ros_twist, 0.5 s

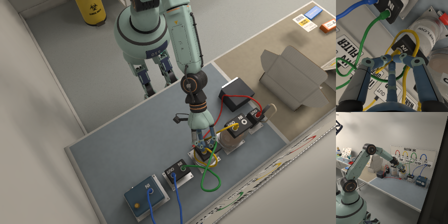R 673 -187 185, 68 -25 -69, -3 93 -36, 5, tips 0 -10 146, 9 5 143, -10 5 147. Base. Camera 785 -415 991, -35 22 -91, 57 82 -2

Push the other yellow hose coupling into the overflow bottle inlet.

twist: {linear: {x: 0.001, y: 0.001, z: -0.023}, angular: {x: 0.00, y: 0.00, z: 0.00}}
gripper: {position: 0.000}
thumb: {thumb_x: 0.000, thumb_y: 0.000, thumb_z: 0.000}
index: {index_x: 0.000, index_y: 0.000, index_z: 0.000}
middle: {middle_x: 0.000, middle_y: 0.000, middle_z: 0.000}
cmd_vel: {linear: {x: 0.000, y: 0.000}, angular: {z: 0.000}}
